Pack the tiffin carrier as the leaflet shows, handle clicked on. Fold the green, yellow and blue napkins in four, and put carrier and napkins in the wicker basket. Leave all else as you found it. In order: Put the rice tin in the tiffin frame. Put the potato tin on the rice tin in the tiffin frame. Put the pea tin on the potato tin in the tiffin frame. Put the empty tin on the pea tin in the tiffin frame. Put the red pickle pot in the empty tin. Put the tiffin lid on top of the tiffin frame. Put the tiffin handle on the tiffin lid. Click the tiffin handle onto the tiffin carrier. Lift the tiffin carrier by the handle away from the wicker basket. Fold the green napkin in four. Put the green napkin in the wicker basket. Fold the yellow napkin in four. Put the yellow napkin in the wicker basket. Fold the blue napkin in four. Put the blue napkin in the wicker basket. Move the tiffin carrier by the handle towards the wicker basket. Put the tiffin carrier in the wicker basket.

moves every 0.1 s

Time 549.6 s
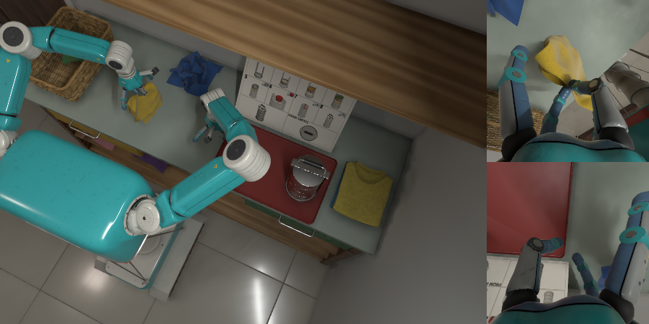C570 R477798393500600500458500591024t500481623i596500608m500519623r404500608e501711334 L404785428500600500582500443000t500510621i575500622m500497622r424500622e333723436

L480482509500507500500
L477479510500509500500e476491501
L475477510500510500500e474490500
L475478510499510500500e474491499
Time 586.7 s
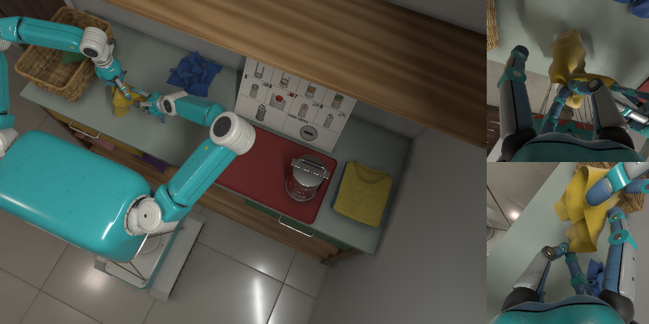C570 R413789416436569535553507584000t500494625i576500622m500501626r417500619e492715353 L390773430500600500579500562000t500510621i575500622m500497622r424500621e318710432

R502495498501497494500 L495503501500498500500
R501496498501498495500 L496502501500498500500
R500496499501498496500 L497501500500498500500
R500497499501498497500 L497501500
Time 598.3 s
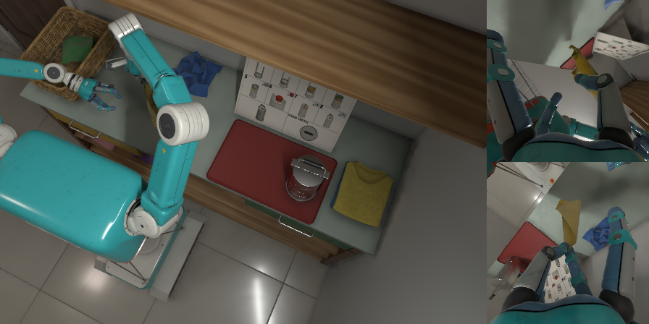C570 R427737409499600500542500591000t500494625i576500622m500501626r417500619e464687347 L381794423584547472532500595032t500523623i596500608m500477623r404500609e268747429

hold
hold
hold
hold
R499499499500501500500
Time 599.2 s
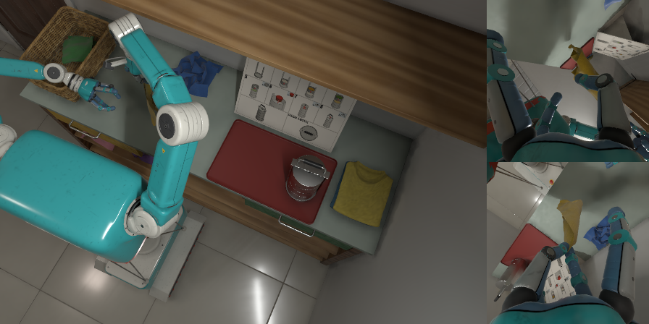C570 R427737409499600500547501588000t500494625i576500622m500501626r417500619e464687347 L381794423584547472532500595032t500523623i596500608m500477623r404500609e268747429

R499499499500506500500 L501498499
R499499499500507500500e502503502
R500499499500507500500 L501499499500500499500
R500499499500507500500
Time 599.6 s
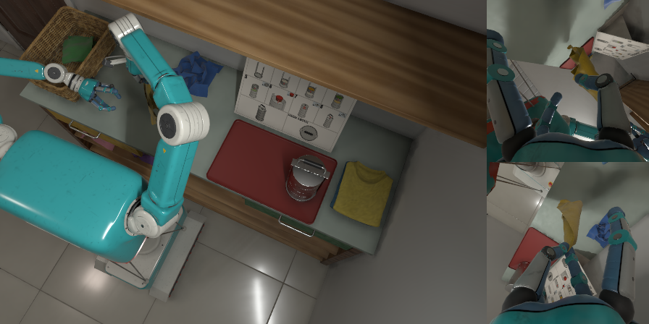C570 R427737409499600499555501583000t500494625i576500622m500501626r417500619e465688347 L382794423584546471532500595032t500523623i596500608m500477623r404500609e269747429

R499498499500507500500
R499498499500507500500 L500498500
R499499499500507500500
R499499499500507500500
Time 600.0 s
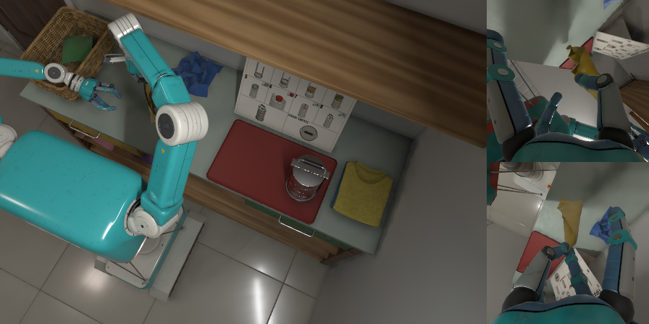C570 R427737409499600499564501577000t500494625i576500622m500501626r417500619e464687347 L382794423584546471532500595032t500523623i596500608m500477623r404500609e269747429

R499499499500507500500 L500498499
R500498499501506500500 L501498499
R500498499501506500500
R500499499500507500500
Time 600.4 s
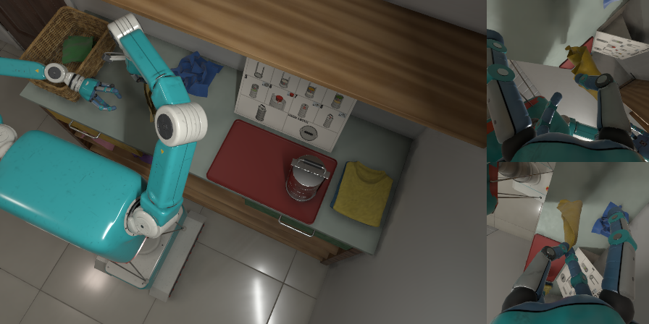C570 R427737409499600500571500570000t500494625i576500622m500501626r417500619e464686346 L382794423584546471532500595032t500523623i596500608m500477623r404500609e269747430

R499499499500507500500e502502503 L500499499500500499500
R499498499500507500500
R500499499500507500500e503503503
R499499499500507500500 L501498499
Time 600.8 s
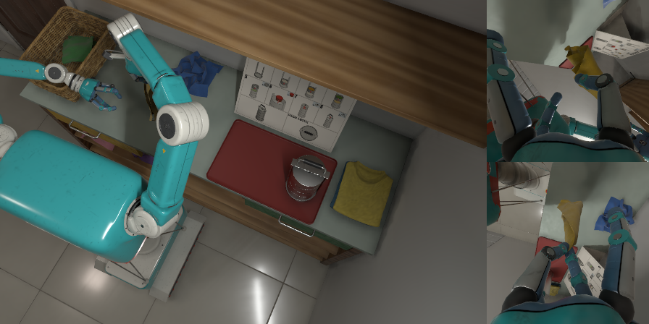C570 R427737409499600500578501562000t500494625i576500622m500501626r417500619e464687347 L383794423584545471532500595032t500523623i596500608m500477623r404500609e269748430

R499499499500507500500
R499498499500507500500
R499498499500506500500
R499499499500506500500
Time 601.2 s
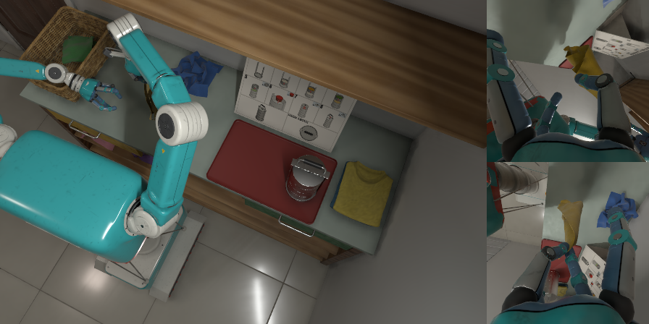C570 R426737409499600500584501554000t500494625i576500622m500501626r417500619e464687347 L383794423584545471532500595032t500523623i596500608m500477623r404500609e269748430

R500499499500507500500 L501499500
R500499499500507500500
R499498499500507500500e501501501
R499498499500507500500 L500498499499500499500
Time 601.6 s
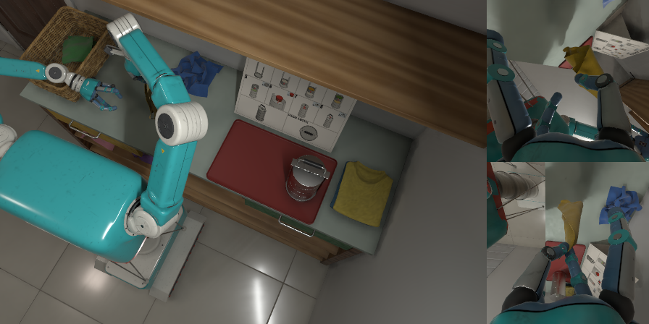C570 R426737409500600499589501545000t500494625i576500622m500501626r417500619e464687347 L383794423584545471532500595032t500523623i596500608m500477623r404500609e269748430

R499499499500507500500e503502502
R499499499500507500500 L501499499
R500499499500507500500 L501499499
R500498499501507500500
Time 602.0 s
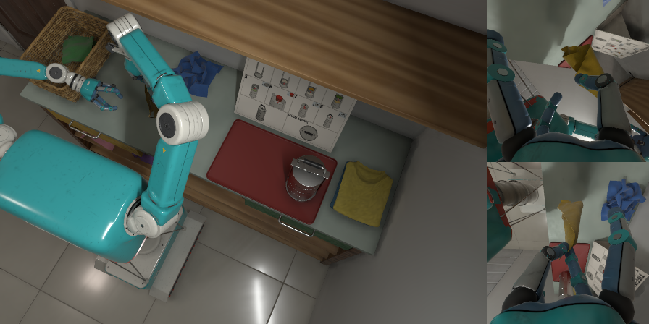C570 R426737409499600499593501536000t500494625i576500622m500501626r417500619e464687347 L384793423585544471532501595032t500523623i596500608m500477623r404500609e270748430

R499498499501506500500
R499499499500506500500
R499499499500507500500 L501499499
R499499499500507500500
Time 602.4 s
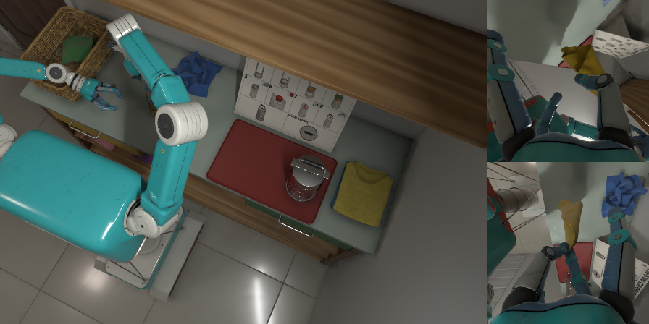C570 R426737409499600500597501526000t500494625i576500622m500501626r417500619e464687347 L384794423585544471532501595032t500523623i596500608m500477623r404500609e270748430

R500499499500507500500
R500499499500507500500 L500498500500500499500
R499498499500507500500e501501501
R499498499500507500500 L500499499
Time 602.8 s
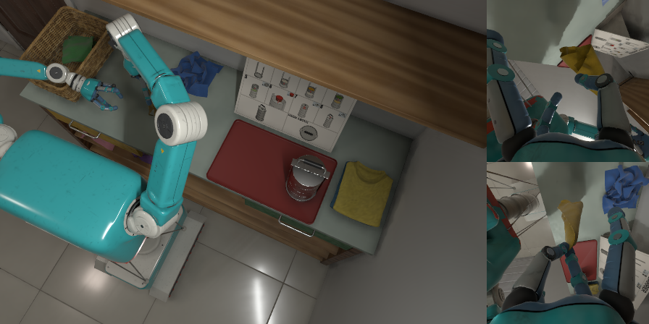C570 R426737409499600500599501516000t500494625i576500622m500501626r417500619e464687347 L384793423585544471532500595032t500523623i596500608m500477623r404500609e270749430

R500499499500507500500e503503502 L501499499
R499499498500507500500
R499499499500506500500
R499498499500506500500 L500498499
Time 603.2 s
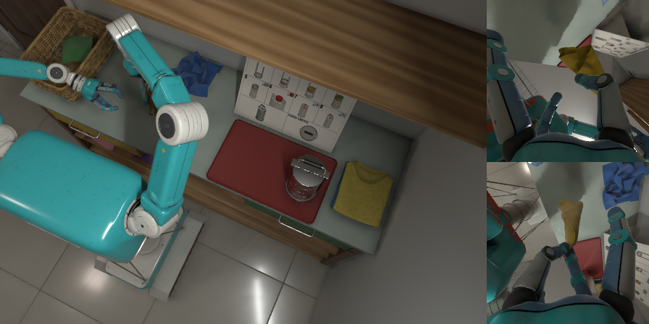C570 R426737409499600500600501506000t500494625i576500622m500501626r417500619e464687347 L384793423585544471532500595032t500523623i596500608m500477623r404500609e270749430

R499498499500507500500
R499498499500507500500
R499499499500507500500
R500499499500507500500 L501499499500500499500
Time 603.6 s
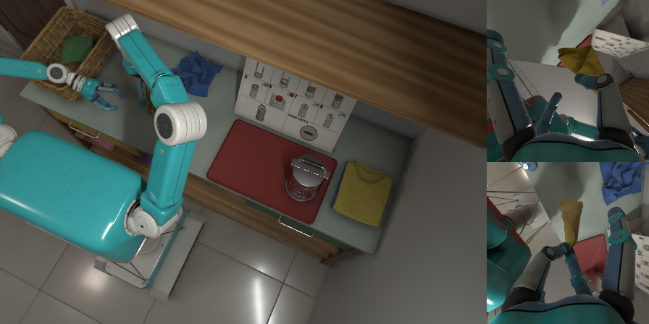C570 R425737409499600499600501496000t500494625i576500622m500501626r417500619e463687347 L384793423585543471532500595032t500523623i596500608m500477623r404500609e270749430

R500499499500507500500e502501501
R499499499500507500500
R499499499500506500500e503503502 L500498500
R499498499501506500500
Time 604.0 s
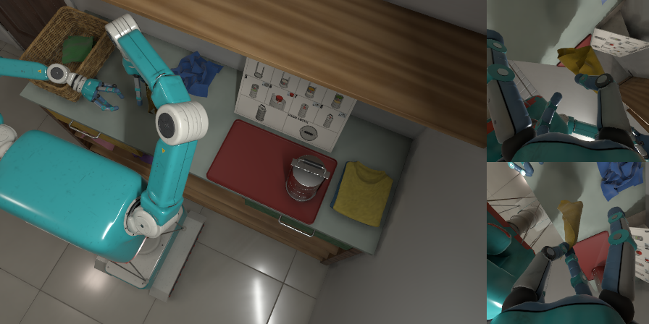C570 R425737409499600499599501486000t500494625i576500622m500501626r417500619e464687347 L385793423585543471532500595032t500523623i596500608m500477623r404500609e270750431

R500498499501507500500
R499498499500507500500 L501498499
R499499499500507500500
R499499499500507500500
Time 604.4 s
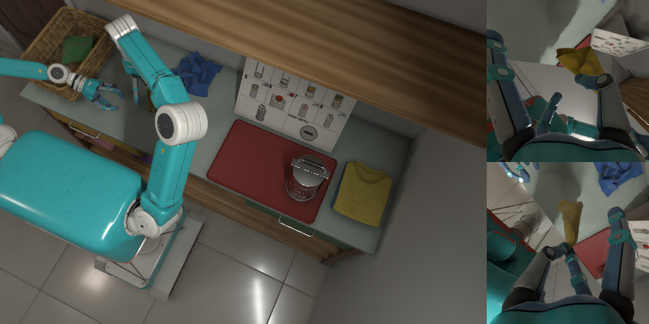C570 R425737409499600500597501475000t500494625i576500622m500501626r417500619e464687347 L385793423586543471532500595032t500523623i596500608m500477623r404500609e270749431

R499499498500507500500
R499498498500507500500 L500499499500500499500
R499498499500507500500
R499499500500507500500 L501499500
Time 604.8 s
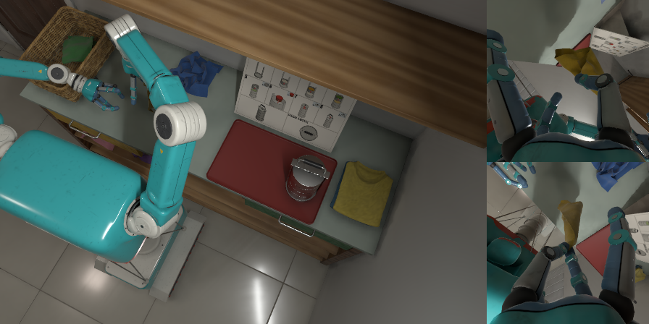C570 R425737409499600500594501465000t500494625i576500622m500501626r417500619e463686347 L385793423586542471532500595032t500523623i596500608m500477623r404500609e270750431

R499499499500506500500 L501498500
R500498499500506500500
R500498499500507500500 L500498499
R499499499500507500500
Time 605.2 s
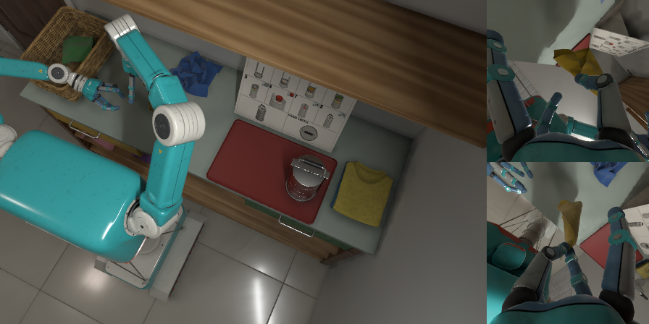C570 R425737408499600500590500456000t500494625i576500622m500501626r417500619e462686346 L386793423586542471532500595032t500523623i596500608m500477623r404500609e271750431

R499499499500507500500 L501499499
R499499499500507500500
R499498499500507500500
R499498499500507500500 L500498499500500499500
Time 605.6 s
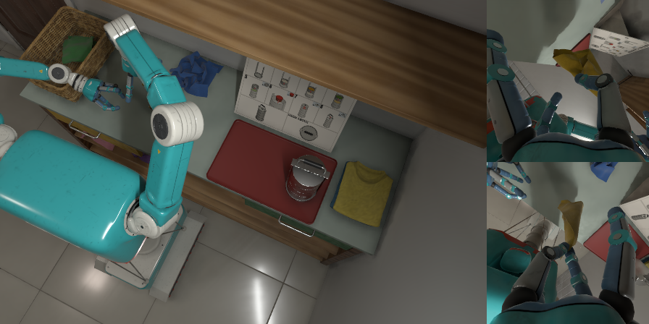C570 R424737408499600499585500447000t500494625i576500622m500501626r417500619e462685346 L386793423586542471532500595032t500523623i596500608m500477623r404500609e271750431

R499499499501506500500
R499499499501506500500t500531475
R500498498500506500500 L501499499
R500498499500504500500
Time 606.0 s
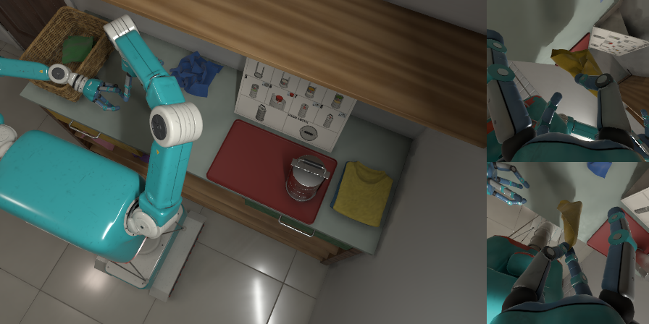C570 R424737408499600500580500440000t500494625i576500622m500501626r417500619e461685345 L386793423586541471532500595032t500523623i596500608m500477623r404500609e271751431

hold
hold
hold
R499499499500503500500
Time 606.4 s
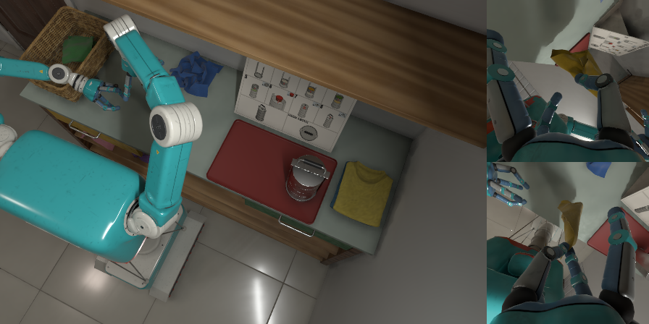C570 R424737408499600500579501439000t500494625i576500622m500501626r417500619e461685345 L386793423586541471532500595032t500523623i596500608m500477623r404500609e271751431

R499499499500506500500
R499499498500507500500
R499499498500507500500e495496497
R499498499500506500500 L501498499499500500500
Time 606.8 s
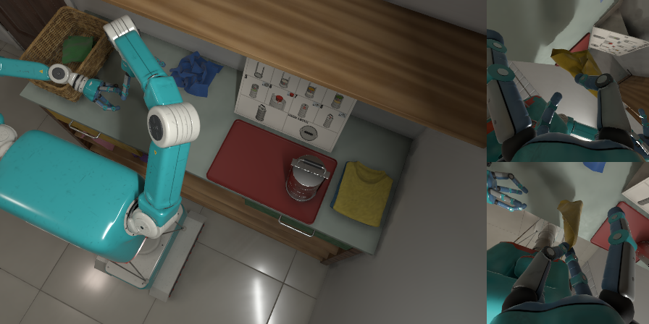C570 R424737408500600500572500431000t500494625i576500622m500501626r417500619e460684345 L386793423586541471532500595032t500523623i596500608m500477623r404500609e271751431

R499498499500505500500
R500499499500504500500
R500499499500504500500
R499498499500503500500
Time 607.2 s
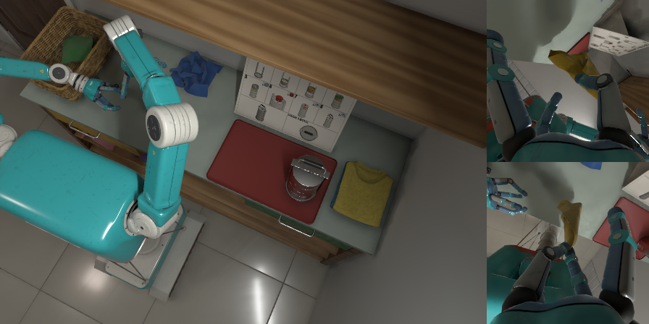C570 R424737408499600500568500427000t500494625i576500622m500501626r417500619e459683344 L387793423586541470532501595032t500523623i596500608m500477623r404500609e271751431

R499498499500502500500 L500499499500500499500
hold
hold
hold
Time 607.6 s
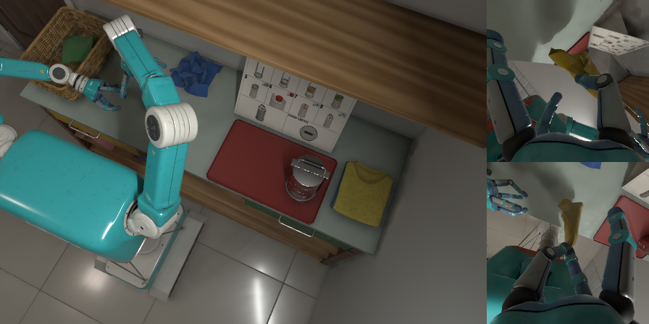C570 R424737408499600500567500426000t500494625i576500622m500501626r417500619e459683344 L387793423587540470532500595032t500523623i596500608m500477623r404500609e271751431

hold
hold
hold
hold
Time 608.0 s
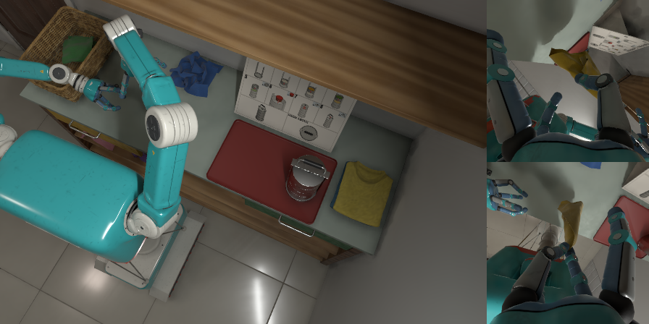C570 R424737408499600500567500426000t500494625i576500622m500501626r417500619e459683344 L387793423587540470532501595032t500523623i596500608m500477623r404500609e271751431

hold
hold
hold
hold
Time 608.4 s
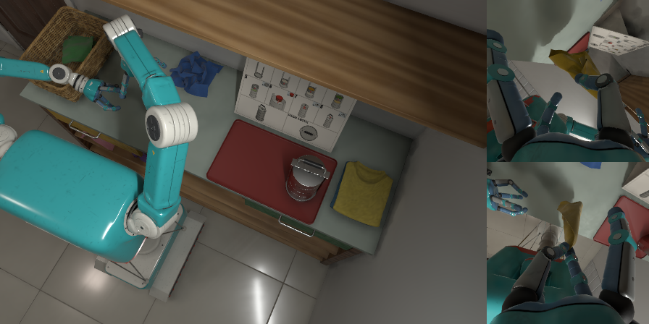C570 R424737408499600500567500426000t500494625i576500622m500501626r417500619e459683344 L387793423587540470532501595032t500523623i596500608m500477623r404500609e271751431

hold
hold
hold
hold
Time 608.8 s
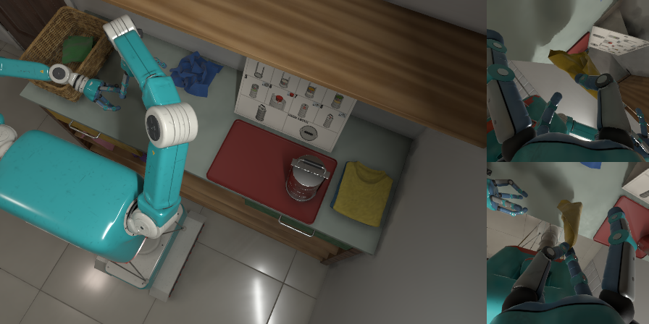C570 R424737408499600500567500426000t500494625i576500622m500501626r417500619e459683344 L387793423587540470532501595032t500523623i596500608m500477623r404500609e271751431

hold
hold
hold
hold
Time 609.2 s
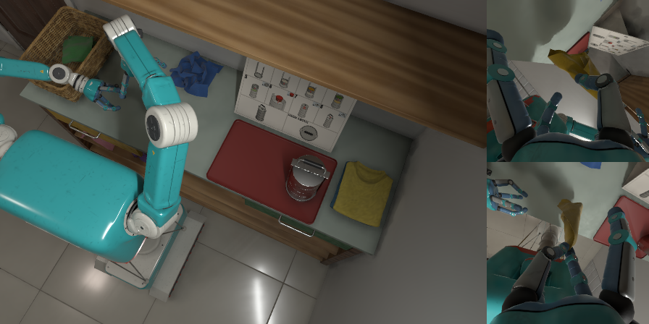C570 R424737408499600500567500426000t500494625i576500622m500501626r417500619e459683344 L387793423587540470532501595032t500523623i596500608m500477623r404500609e271751431

hold
hold
hold
hold
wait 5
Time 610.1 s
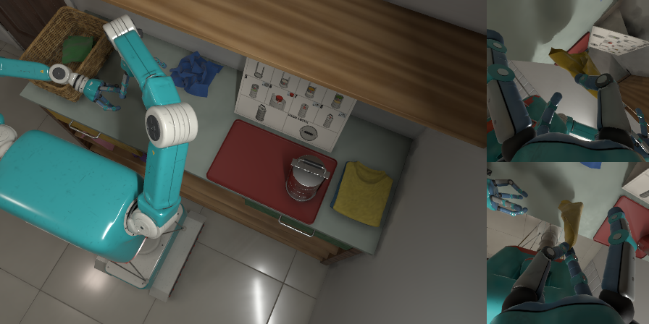C570 R424737408499600500567500426000t500494625i576500622m500501626r417500619e459683344 L387793423587540470532501595032t500523623i596500608m500477623r404500609e271751431

Re503503502
Re506505504
R500499500
hold
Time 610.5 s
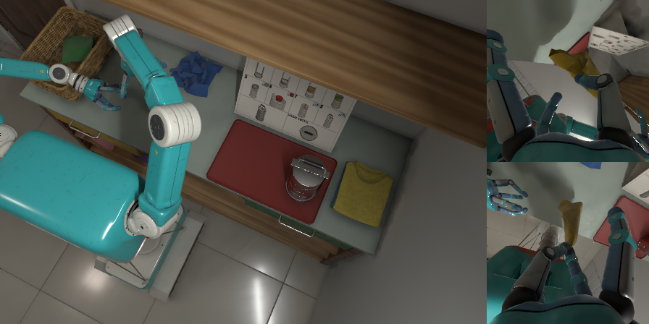C570 R424737408499600500567500426000t500494625i576500622m500501626r417500619e460684345 L387793423587540470532501595032t500523623i596500608m500477623r404500609e271751431

hold
hold
hold
hold
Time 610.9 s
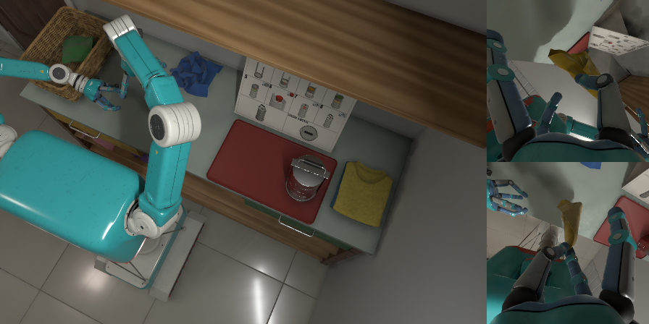C570 R424737408499600500567500426000t500494625i576500622m500501626r417500619e460684345 L387793423587540470532501595032t500523623i596500608m500477623r404500609e271751431

hold
hold
hold
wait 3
L501498499500499500500t500498500m500503499
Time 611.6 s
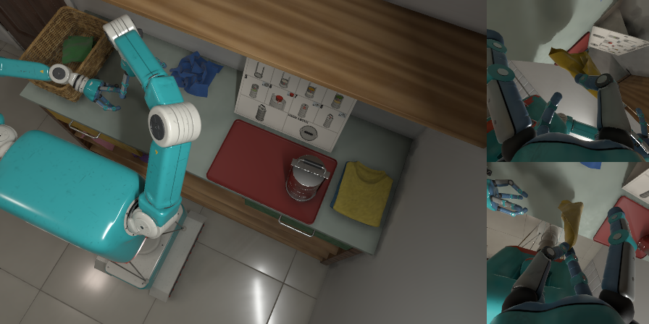C570 R424737408499600500567500426000t500494625i576500622m500501626r417500619e460684345 L387793423587540470532501595032t500523623i596500608m500477623r404500609e271751431

L502498499499497500500t500491496i499500502m500514494r501500501
L503498498499496500500t500497499i500500501m500505498r500500499
L504498497499495500500t500490496i498500502m500515494r502500502
L506499496498493500500t500501501i499500500m500499501r500500499
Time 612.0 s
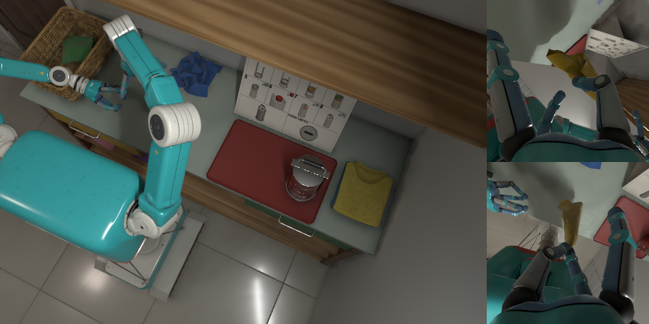C570 R424737408500600500567500426000t500494625i576500622m500501626r417500619e460684345 L388793422588540475527502596017t500517621i596500609m500486620r406500610e272749432

L508498496497492500500t500495498i498500502m500507497r501500500
L508498495496492500500t500506503i503500497m500490504r497500497
L507498495496491500500i503500497m500491504r497500497
L507498495497491500500i503500497r494500495
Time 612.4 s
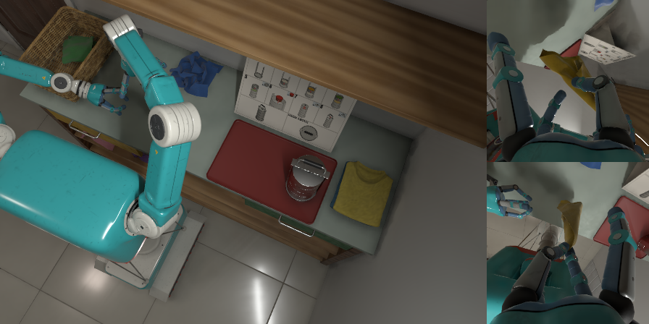C570 R424737408500600500567500426000t500494625i576500622m500501626r417500619e460684345 L392793421591539484515508599020t500518622i594500611m500484621r407500612e277743434

L508498496497492500500i502500498m500495502r497500497
L508498496497492500500i502500498r497500497
L507498496497491500500r497500498
L507498496497491500500i502500498
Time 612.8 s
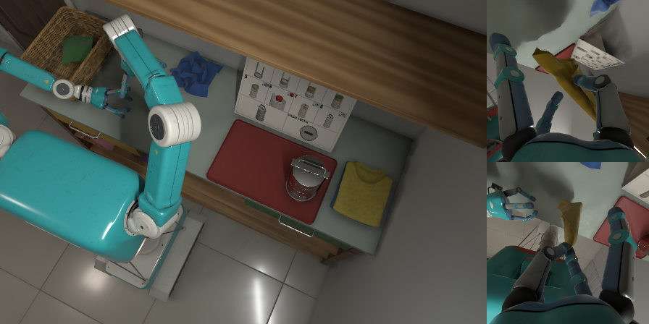C570 R424737408500600500567500426000t500494625i576500622m500501626r417500619e460684345 L395792420592538494502512599027t500521623i592500612m500480623r407500611e284736436

L507498496497492500500i504500496
L508498496497492499500r499500499
L508498496497491500500
L508498495497491500500e522492505
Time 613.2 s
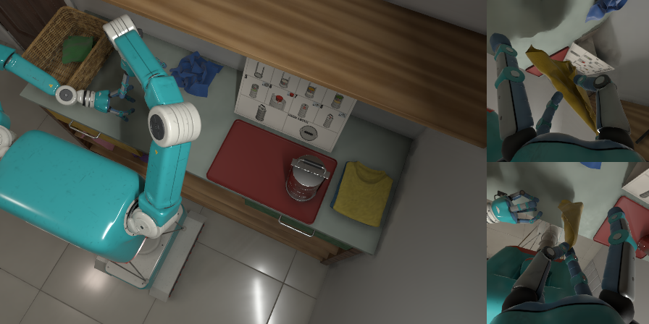C570 R424737408500600500567500426000t500494625i576500622m500501626r417500619e460684345 L398792418593537503489517598027t500521623i592500612m500480623r404500608e292733438

L507498495497492500500
L506498496497493500500
L505498497497493500500
L505498497498494500500
